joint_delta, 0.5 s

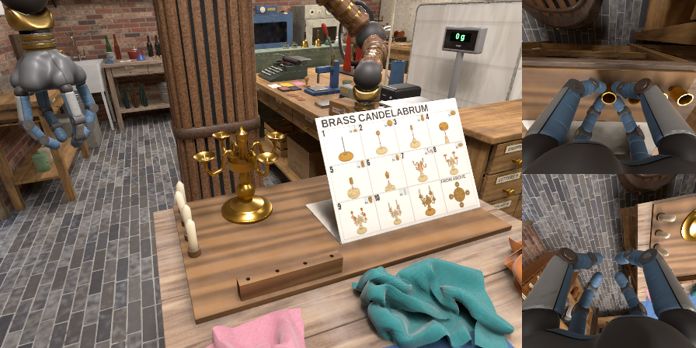R joints 81 99 -113 126 83 -66 10, 487 -435 285, 0 0 -100, 81 58 0, 40, tips 0 -30 179, 30 0 179, 0 30 179, -30 0 179. L joints 92 54 -122 118 43 -84 -4, 437 354 51, 0 0 -100, -73 69 0, 22, tips 0 20 179, 20 0 179, 0 -21 179, -21 0 179. Torso joints 561. Base. Camera 1278 -249 515, -86 27 -44, 32 95 -4

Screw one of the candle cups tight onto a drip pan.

R500500500500500500500501i500500500m500500500r500500500 L497506511517509485507485t500489494i485500493m500515491r515500493 B500500500
